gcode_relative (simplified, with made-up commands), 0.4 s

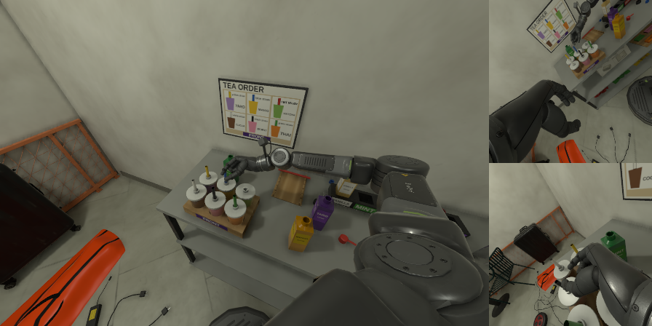R 491 -205 221, 0 90 -44, 99 -6 -11, 13, tips 15 28 125, 15 67 125, 6 44 73, -10 41 66, -22 40 58. L 350 313 379, 0 0 -100, -50 87 0, 37, tips 15 -20 124, 24 -73 125, 7 -73 125, -10 -40 66, -22 -39 60. Base. Head -30 40. Camera 67 -42 664, 66 -38 -65, -50 -87 0

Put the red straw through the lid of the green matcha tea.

T1 G91 G1 X11.7 Y-71.1 Z-21.4 A-13.3 B4.7 C-7.8 S11.5
T1 M100 (index) 0.5 -1.1 0.2
T1 M100 (middle) 0.3 -1.0 0.0
T1 M100 (little) 0.4 -1.1 1.4
T2 G91 G1 X-0.3 Y-0.4 Z0.2 A0.0 B0.0 C0.0 S37.2
